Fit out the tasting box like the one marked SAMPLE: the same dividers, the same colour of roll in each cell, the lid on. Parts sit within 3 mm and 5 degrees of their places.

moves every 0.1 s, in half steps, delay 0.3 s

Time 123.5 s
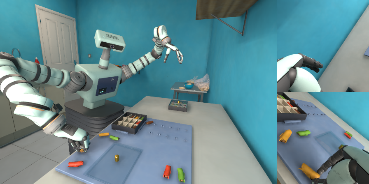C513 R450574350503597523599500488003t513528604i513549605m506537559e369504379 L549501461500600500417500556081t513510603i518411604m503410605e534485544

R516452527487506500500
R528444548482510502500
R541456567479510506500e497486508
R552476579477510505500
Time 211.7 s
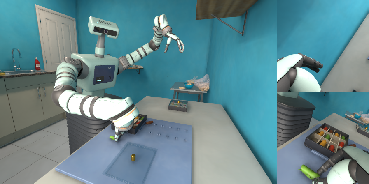C513 R478574369465593514538500592002t512529605i513550606m506537558e425534377 L549486461500600500417500556081t513510603i518411604m503410605e528467545

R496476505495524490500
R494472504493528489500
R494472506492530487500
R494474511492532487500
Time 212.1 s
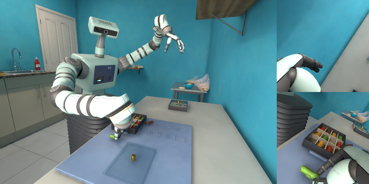C513 R478571369471594515546501589002t512529605i513550606m506537558e418535376 L549486461500600500417500556081t513510603i518411604m503410605e528467545

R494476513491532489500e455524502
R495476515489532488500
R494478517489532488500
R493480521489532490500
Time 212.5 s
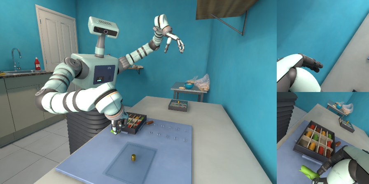C513 R478566370483598513566501575002t512529605i513550606m506537558e406539375 L549486461500600500417500556081t513510603i518411604m503410605e528467545

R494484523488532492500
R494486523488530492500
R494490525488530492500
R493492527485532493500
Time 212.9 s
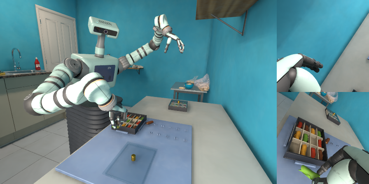C513 R477562374494600507582501557002t512529605i513550606m506537558e395542375 L549486461500600500417500556081t513510603i518411604m503410605e528467545

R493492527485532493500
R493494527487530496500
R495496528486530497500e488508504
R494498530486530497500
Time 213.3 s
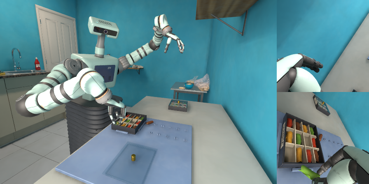C513 R476561379500600497594501535002t512529605i513550606m506537558e387544377 L549486461500600500417500556081t513510603i518411604m503410605e529467545

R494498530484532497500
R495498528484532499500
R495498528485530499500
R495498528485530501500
